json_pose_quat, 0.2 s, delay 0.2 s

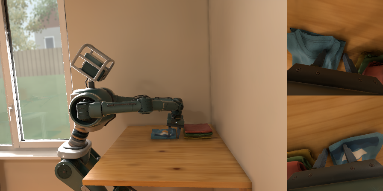R 530 60 19, -15 14 -98, -98 11 17, 50. L 547 200 19, -17 -3 -98, 98 -13 -17, 52. Base. Camera 377 -1331 451, -2 99 -11, 100 1 -6
{"right": {"position": [0.530, 0.060, 0.019], "rotation": [0.010, 0.659, -0.745, -0.103], "gripper": 0.050}, "left": {"position": [0.547, 0.200, 0.019], "rotation": [0.047, -0.749, -0.656, 0.075], "gripper": 0.052}, "base": [0.000, 0.000, 0.000]}

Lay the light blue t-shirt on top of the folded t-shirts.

{"right": {"position": [0.530, 0.062, 0.015], "rotation": [0.010, 0.659, -0.745, -0.104]}, "left": {"position": [0.547, 0.200, 0.013]}}
